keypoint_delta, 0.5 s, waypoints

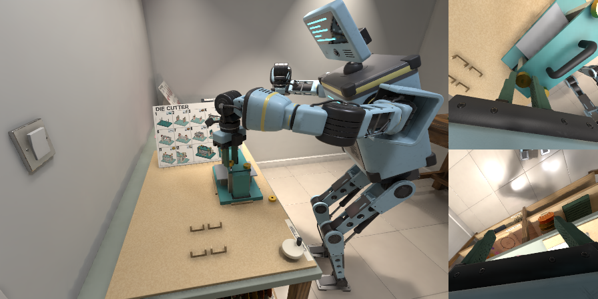R 294 318 1172, 0 100 0, -12 0 -99, 110. L 11 361 647, 0 100 0, 75 0 67, 27. Base. Camera 1359, -1 43 90, 100 3 0

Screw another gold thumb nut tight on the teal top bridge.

R500500500 L500503500490500491510500509
